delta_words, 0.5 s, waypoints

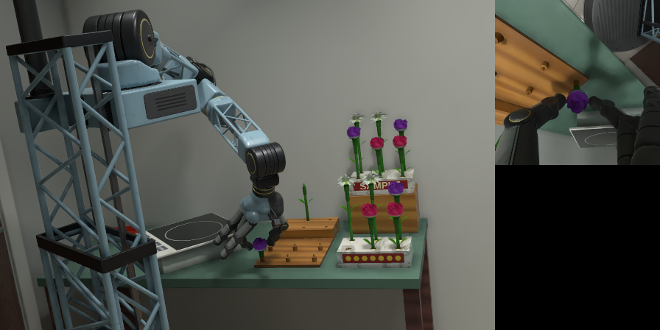R -44 594 1705, -16 91 38, -95 -4 -32, 40, tips 0 -33 176, 30 117 163, 0 30 177, -30 115 165. Camera 666, -3 21 98, 99 13 0

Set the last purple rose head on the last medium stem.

R right 1 up 13 away 1 close 16t500504499i500490507m500494499r500499501
